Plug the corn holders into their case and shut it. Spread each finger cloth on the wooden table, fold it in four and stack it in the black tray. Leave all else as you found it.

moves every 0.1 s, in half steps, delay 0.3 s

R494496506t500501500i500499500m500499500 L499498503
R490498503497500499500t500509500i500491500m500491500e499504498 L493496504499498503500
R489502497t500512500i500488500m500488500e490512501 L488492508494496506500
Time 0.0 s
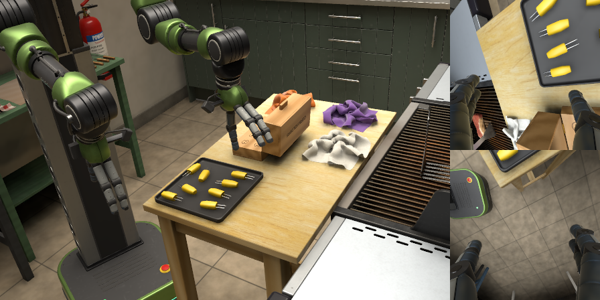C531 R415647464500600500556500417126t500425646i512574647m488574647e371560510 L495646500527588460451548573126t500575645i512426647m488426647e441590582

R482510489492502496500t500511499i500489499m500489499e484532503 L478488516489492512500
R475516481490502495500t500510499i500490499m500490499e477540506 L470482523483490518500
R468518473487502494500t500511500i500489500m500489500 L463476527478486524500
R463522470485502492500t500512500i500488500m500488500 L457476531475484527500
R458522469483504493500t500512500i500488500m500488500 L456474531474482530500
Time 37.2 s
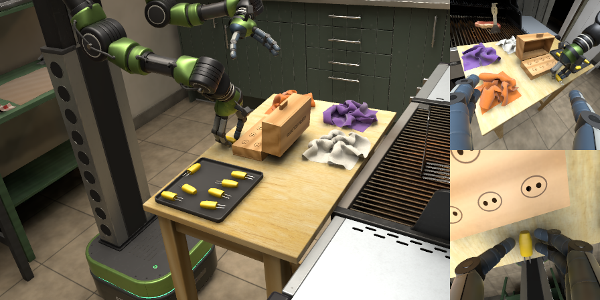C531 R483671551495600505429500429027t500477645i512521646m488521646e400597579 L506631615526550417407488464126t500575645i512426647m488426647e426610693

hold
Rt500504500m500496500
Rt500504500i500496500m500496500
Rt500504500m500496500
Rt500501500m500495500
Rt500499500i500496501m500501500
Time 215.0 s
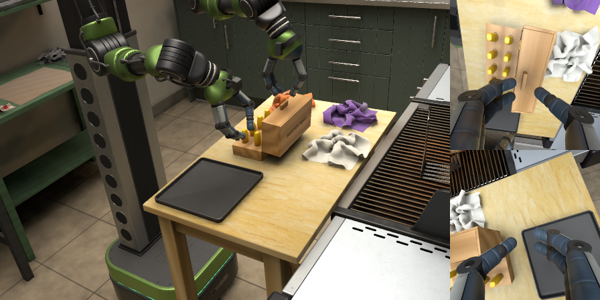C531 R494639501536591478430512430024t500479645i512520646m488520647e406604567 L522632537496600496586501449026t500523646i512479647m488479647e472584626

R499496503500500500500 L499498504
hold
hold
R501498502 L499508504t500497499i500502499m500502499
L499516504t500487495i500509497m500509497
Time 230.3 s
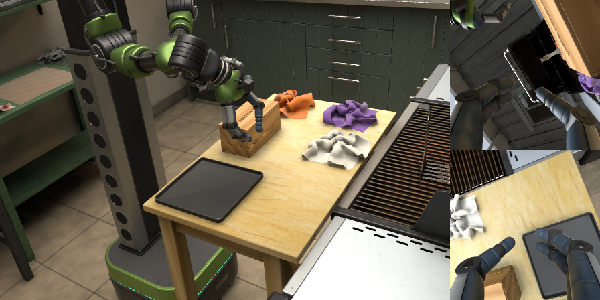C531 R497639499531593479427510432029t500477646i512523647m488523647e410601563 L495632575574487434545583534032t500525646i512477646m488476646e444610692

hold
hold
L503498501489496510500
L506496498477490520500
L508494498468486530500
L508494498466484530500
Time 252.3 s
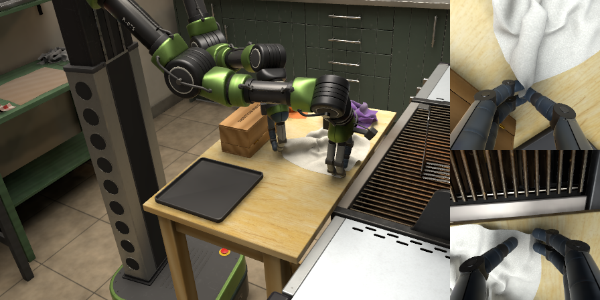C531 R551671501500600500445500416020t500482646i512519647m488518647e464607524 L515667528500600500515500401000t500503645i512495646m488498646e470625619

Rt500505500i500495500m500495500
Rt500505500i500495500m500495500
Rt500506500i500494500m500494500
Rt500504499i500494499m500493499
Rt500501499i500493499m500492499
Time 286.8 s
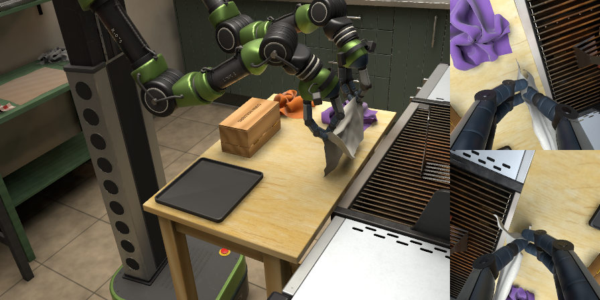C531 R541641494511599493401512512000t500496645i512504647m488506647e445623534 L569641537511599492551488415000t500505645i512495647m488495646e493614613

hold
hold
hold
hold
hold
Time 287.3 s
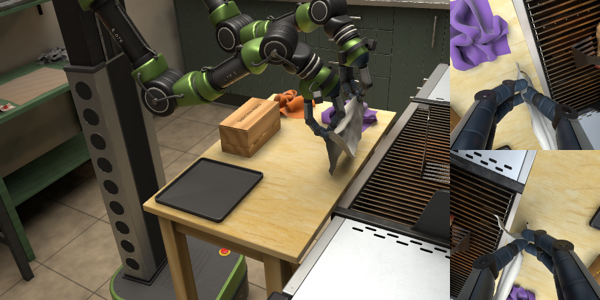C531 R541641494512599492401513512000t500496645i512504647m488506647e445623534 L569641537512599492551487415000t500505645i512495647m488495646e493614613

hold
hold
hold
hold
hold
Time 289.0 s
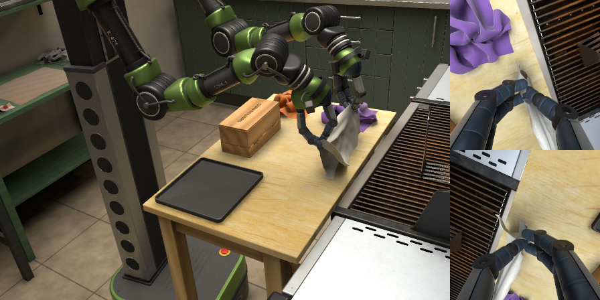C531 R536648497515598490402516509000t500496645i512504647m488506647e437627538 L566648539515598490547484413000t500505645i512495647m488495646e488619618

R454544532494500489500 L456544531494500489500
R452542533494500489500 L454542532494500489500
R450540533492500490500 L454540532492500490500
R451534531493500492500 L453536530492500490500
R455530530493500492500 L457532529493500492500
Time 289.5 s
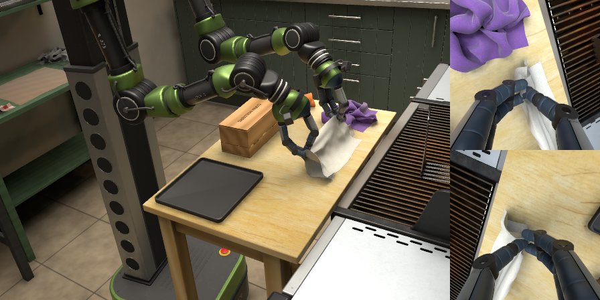C531 R526659504523596485403525507000t500496645i512504647m488506647e418632547 L556659545523596485545475414000t500505645i512495646m488495646e474628630

R459526528495500491500 L460528526495500491500
R460528526496500493500 L464526525496500493500
R465522522496500495500 L465522522
R470516518 L471516520
R479508513 L480508515499500498500
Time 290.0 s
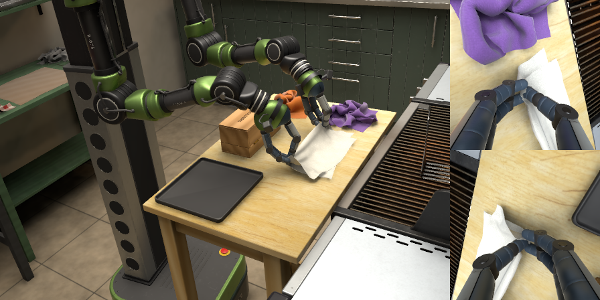C531 R518665509529594481405531506000t500496645i512504647m488506647e406633552 L548665550529594481544469416000t500505645i512495646m488495646e465631638

hold
hold
hold
hold
R497498503t500528481i500477486m500477487 Lt500472481i500522487m500522487
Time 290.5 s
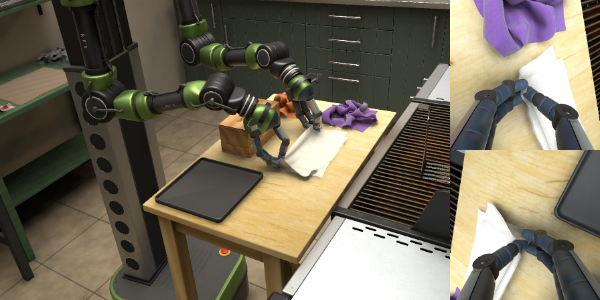C531 R513669513531593479406533506000t500496645i512504647m488506647e398633554 L543669554531593480543467416000t500505645i512495646m488495646e460633643

Rt500509493i500495495m500494495 L494498502t500491492i500505495m500505495
R495498504t500485499i500515499m500514499 Lt500514500i500485500m500486500
R495498504t500477501i500522500m500519500 L495496504t500523501i500480501m500479501
R495498504t500474502i500524501m500522501 L495496504t500525502i500476501m500478501
R495498504t500486501i500513501m500513501 L495498504t500514501i500487501m500488501
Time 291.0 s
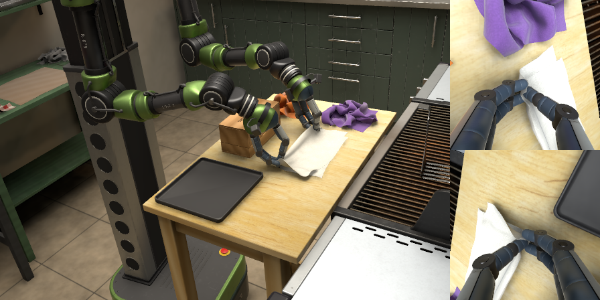C531 R513669513531593480406533506000t500496645i512505647m488506646e398633554 L543669554531593480543467416000t500505644i512495646m488494646e459633643

R493498504t500495500m500505500 L495498504t500504500i500495500
R493498504 L495498504
R493498504t500501500 L493496504t500499500
R495494504 L493496504
R495484504 L493484504
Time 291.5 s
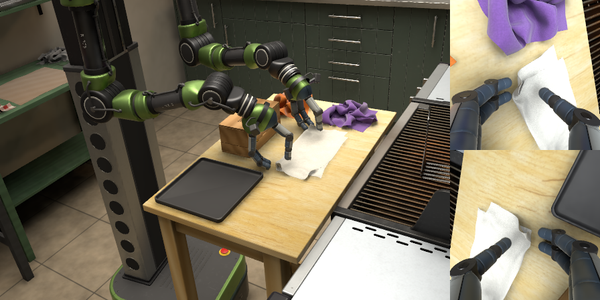C531 R512668513531593479406533506039t500471645i512527647m488527646e397633555 L542669554531593480543467416039t500529645i512472647m488473647e459633644

R495470504 L495470504
R494456506 L493456504500502500500
R496448506500498500500 L493448504
R502448506501492502500 L490448501503508501500
R509454503502486506500 L491454497504512501500
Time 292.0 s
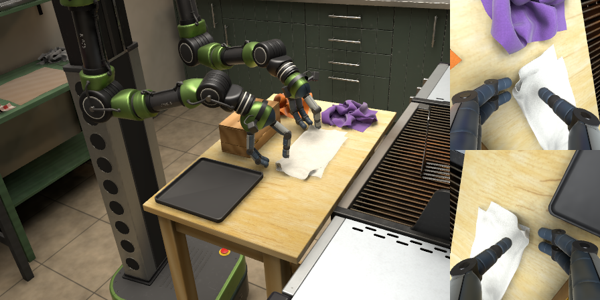C531 R511666514531593479406533506038t500472645i512528647m488527646e396633555 L541666555531593480543467416039t500528645i512472647m488472647e458633644

R519466500503482510500 L491466490507520502500
R529476499502476512500 L490478489509524501500
R537484498502470514500 L489484485511530503500
R544486498503464516500 L488486483513534502500
R548486499504462518500 L487484481513538502500
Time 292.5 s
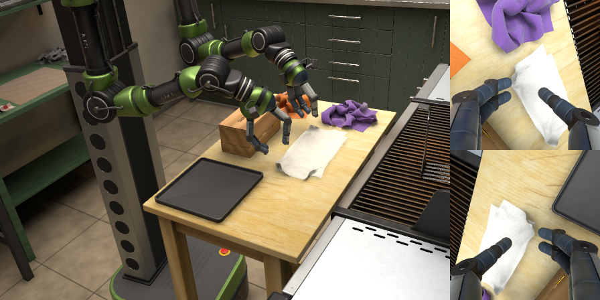C531 R512657515530594482405530500038t500472645i512528647m488527646e401633554 L539657555530593480538469413039t500528645i512472647m488472647e460632643

R550484498504460520500 L485486480514540504500
R552484498504458520500 L487484479514540504500
R552484498506458519500 L484484478514540504500
R552484500506458519500 L485484480514540504500
R552482500506458519500 L484484478514540504500
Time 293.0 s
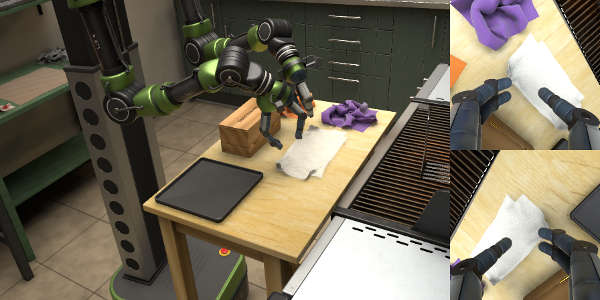C531 R521654514522597490405519477038t500472645i512528647m488527646e417632547 L537654551524595482516478404039t500528645i512472647m488472647e465631638

R552482500504458520500 L485486480514540504500
R552482498504458520500 L484486478514540504500
R550484498504460518500 L487484479513540502500
R548484499504462518500 L487486481513538502500
R540486501504468513500 L488488483511532503500
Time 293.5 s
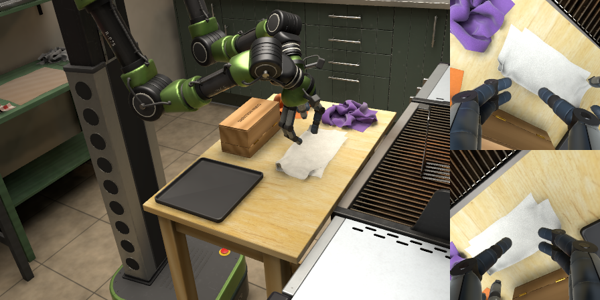C531 R532652514509600499414507450038t500472645i512528647m488527646e437627538 L534651546517598486488488401039t500528645i512472647m488472647e471629631

R532488502504474511500 L489490487509524503500
L491492492505516503500
hold
hold
hold
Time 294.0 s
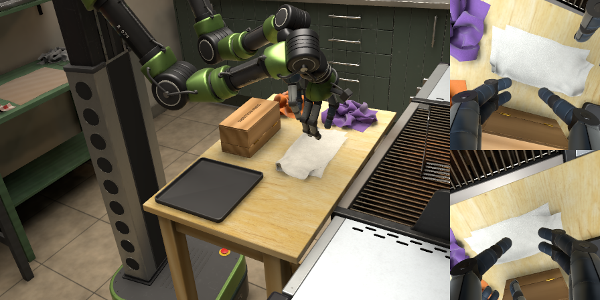C531 R542649513496600503430499428038t500472645i512528647m488527646e455616531 L532649542512599492462497407039t500528645i512472647m488472647e477625623

hold
hold
R493508498 L513510500503498501500
R483520493499500498500 L528520497503496503500
R471536488499502496500 L551536494504496507500
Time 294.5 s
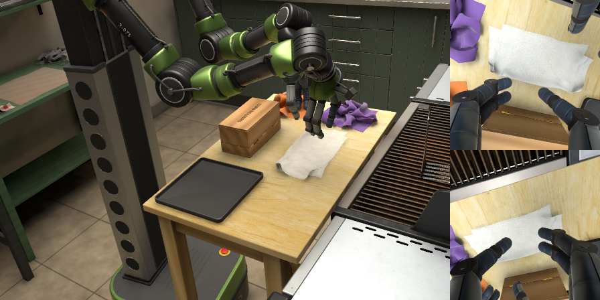C531 R542649514496600503432499427038t500472645i512528647m488527646e456616531 L531649542511599492460497408039t500528645i512472647m488472647e478625623

R461550483498502494500 L568550490505494509500
R454560481498504494500 L582560488506494511500
R451564478498504494500 L589566488506492513500
R453564478500504494500 L583564490506494511500
R458562480 L573558491503494510500
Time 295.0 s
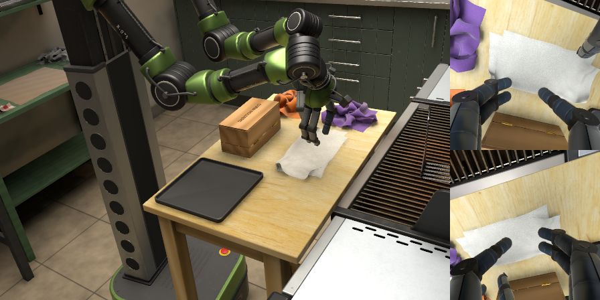C531 R538655511498600502431500428038t500472645i512528647m488527646e449620532 L540655540507600495463498407039t500528645i512472647m488472647e485620618

R468554487499502496500 L549550496502496506500
R480544496 L525540500
R494528500499498498500 L509528503500496500500
R503516501499496498500 L502514508500494500500
R509506503500494500500 L501506510500492500500
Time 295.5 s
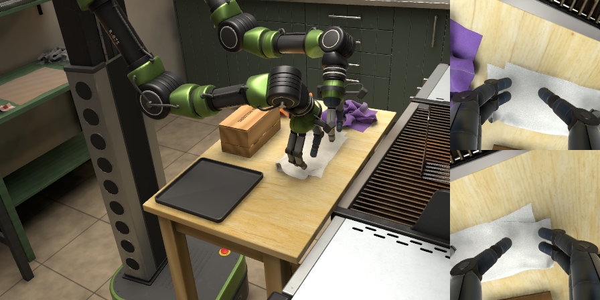C531 R530667507501600502429502429038t500472645i512528647m488527646e441624533 L555667538500600499467499406039t500528645i512472647m488472647e495612613

R509502503500492500500 L501502510500492500500
R512500504500492500500i500499500 L501500510500492500500
R512500504500490500500 L502500512500492500500
R512500504500490500500 L502500512499492498500
R512498504500490500500 L502500512499490498500
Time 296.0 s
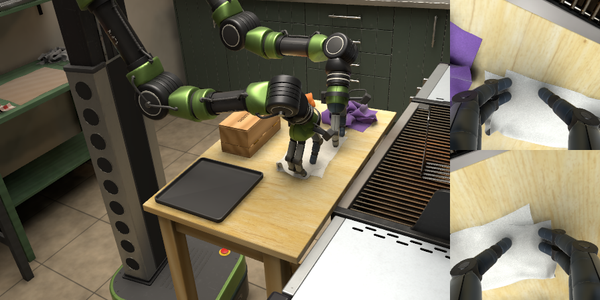C531 R531671507502600502431503427038t500472645i512528647m488527646e441624533 L556671539499600499470499404038t500528645i512473647m488473647e496612613

R512498504500492500500m500500501 L500500513500490500500
R510498505500492500500 L500500513500490500500
R512500504500492500500 L499500511500492500500
R512500504500490500500 L499500511500492500500
R512500504500490500500 L499500511500492500500
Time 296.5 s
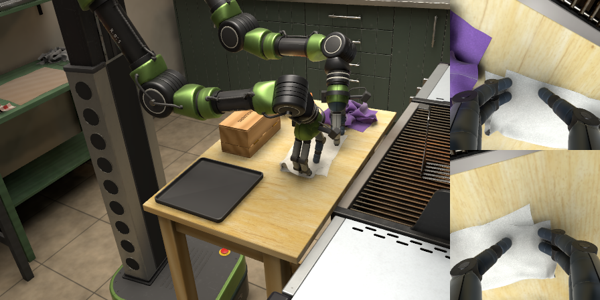C531 R534671508501600502437502423038t500472645i512527647m488527647e445622532 L557671541500600499477499403038t500528645i512473646m488473647e495614615

R510500505499492498500 L500500513500492500500
R510500505499492498500 L500500513500492500500
R510498505499492498500 L502498512500492500500
R509494503500492500500 L501494510500492500500
R507488502500494500500 L501486508500492500500
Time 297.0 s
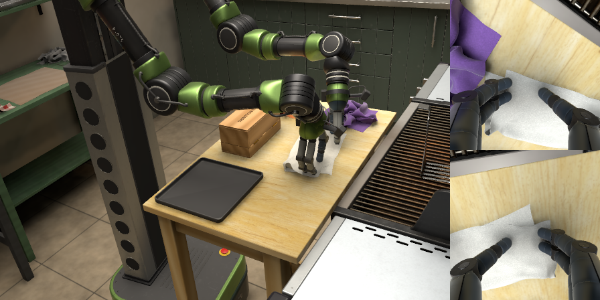C531 R536671508501600502442502419038t500472645i512527647m488527647e447621531 L557671543500600499483499402038t500528645i512473646m488473647e494615616

R505470503m500500499 L499470504
R501456502 L499456503
R499448503 L497450503
R496452501 L497452503
R498466501 L499466503
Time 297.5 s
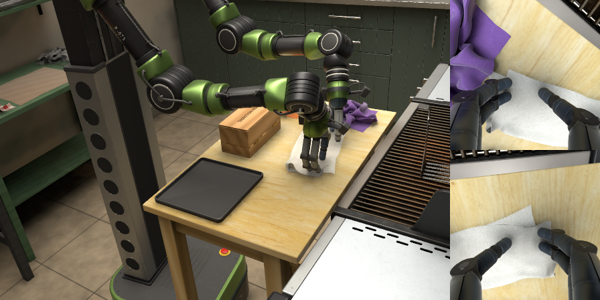C531 R538669509501600502446502416038t500472645i512527647m488527647e450619530 L557669544500600500488499401038t500528645i512473647m488473647e493616618

hold
hold
hold
hold
R497498503
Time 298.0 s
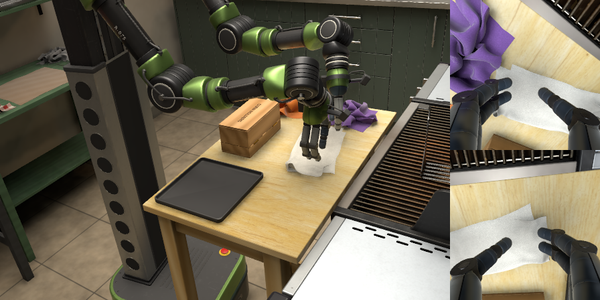C531 R538661509501600502446502416038t500472645i512527647m488527646e450619530 L557661545500600500488499401038t500528645i512473647m488473647e493616617

L494500502497502499500
R498502501502498499500 L488504502498506501500
R499504496 L479512501500514500500
R499508492502498499500 L468520500500522500500
R499516485501498497500 L460526500500526500500
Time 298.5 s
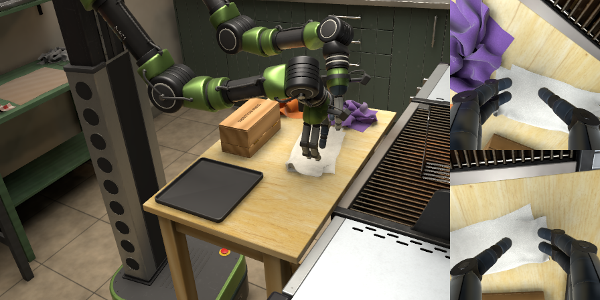C531 R538661509501600502446502416038t500472645i512527647m488527646e450619530 L557661544500600499488499401038t500528645i512473647m488473647e493616617

R500524481503496497500 L456528500500528500500
R500530481503496497500 L462528500500524500500
R499532485 L475528500500516500500
R499532492 L486526502
R499528498 L494522502
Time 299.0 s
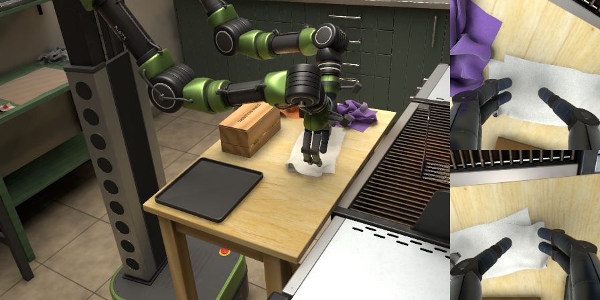C531 R538665506502600504447505415038t500472645i512527647m488527646e451618529 L551666544500600499472499404038t500528645i512473647m488473647e491618618

R500520500 L497516503
hold
hold
hold
hold
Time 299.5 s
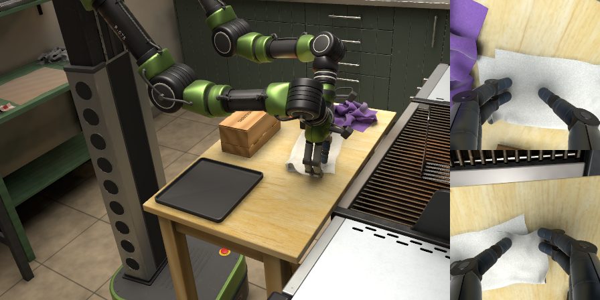C531 R539671504503600505448505415038t500472645i512527647m488527646e451618527 L548671544500600499467499405038t500528645i512473647m488473647e489619619

R499498503502500499500
Rt500505500i500495500m500496500
hold
Rt500505500i500495500
Rt500505500i500495500m500496500
Rt500504500i500495500
Rt500504500i500495500m500496500 Lm500500499
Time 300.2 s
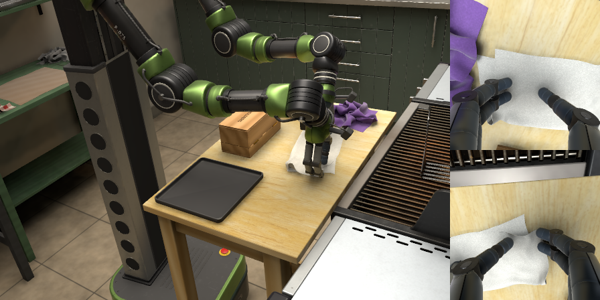C531 R539671504503600505448506415031t500475645i512523647m488525646e451618527 L548671544500600499467499405038t500528645i512473647m488473647e489619619

Rt500504500i500495500m500496500
Rt500504500i500495500
Rt500504500i500495500m500496500
Rt500504500i500495500m500496501 Lm500500501
Rt500504500i500495500
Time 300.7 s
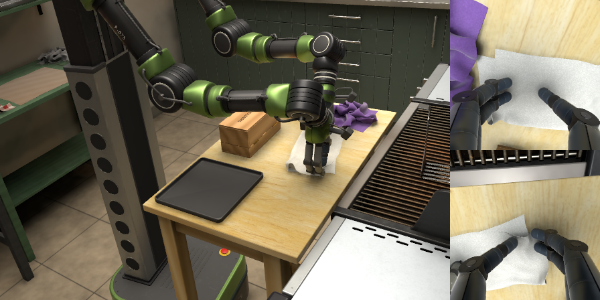C531 R539671504503600505448506415019t500482645i512516647m488520646e451618527 L548671544500600499467499405038t500528645i512473646m488473646e489619619

Rt500505500i500495500m500496500
Rt500505500i500495500m500494500
Rt500505500i500494500m500494500
Rt500505500i500494500m500495500
Rt500505500i500494500m500494500
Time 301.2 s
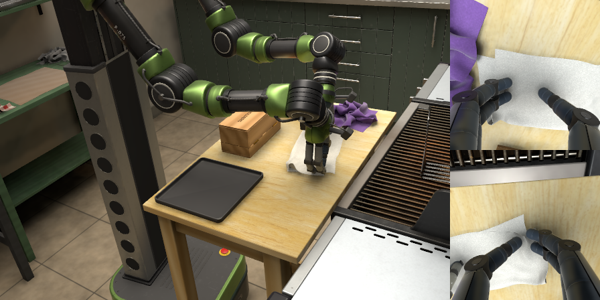C531 R539671504503600505448506415007t500488645i512509647m488515647e451617527 L548671544500600499467499405038t500528645i512473646m488473647e489619619

Rt500506499m500494499
Rt500502499i500495499m500493499
Rm500492499 Li500500501
Rt500509496i500492496m500493497
Rt500522489i500483491m500484492 Lm500499500
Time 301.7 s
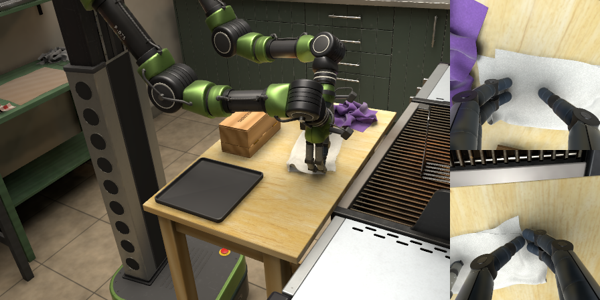C531 R539671504503600505448506415000t500491647i512505648m488509648e451617527 L548671544500600499467499405038t500528645i512473646m488473647e489619619

Rt500533479i500474484m500476485
Rt500535476i500472482m500473483
Rm500477486 Lm500501500
Rt500531478 Li500499500m500501500
hold
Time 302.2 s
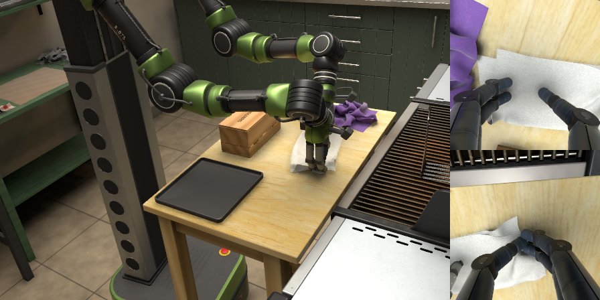C531 R539671504503600505448506415000t500495645i512502647m488503645e451617527 L548671544500600499467499405038t500528645i512473647m488473647e489619619

hold
Li500499500
hold
hold
Li500499500m500499500
hold
R498496501
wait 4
R499498503
hold
hold
R501492502498498501500
R505484503
R507478502496496501500
R509476501496496501500
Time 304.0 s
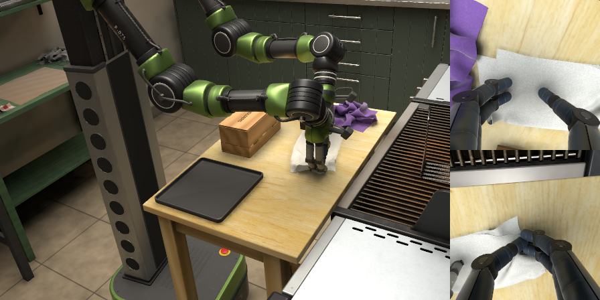C531 R539671504503600505448506415000t500495645i512502647m488503645e451617527 L548671544500600499467499405038t500528645i512473647m488473647e489619619

R507476502496496501500i500473483 Lm500501500
R507478502498496501500
R505484503
hold
Lm500499500
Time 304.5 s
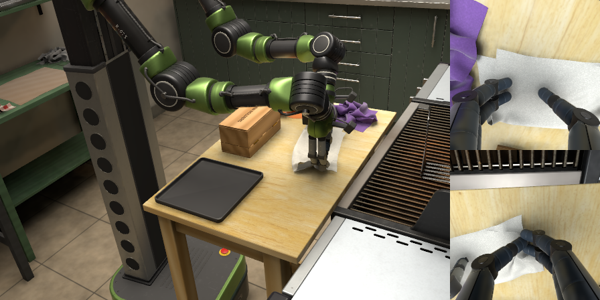C531 R540667504502600504450504413000t500495645i512502647m488503645e453616527 L548671544500600499467499405038t500528645i512473647m488473647e489619619

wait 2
R501498502498496501500
R505500503498492501500
R507502502500490500500
R509502503500490500500
R509502503500490500500
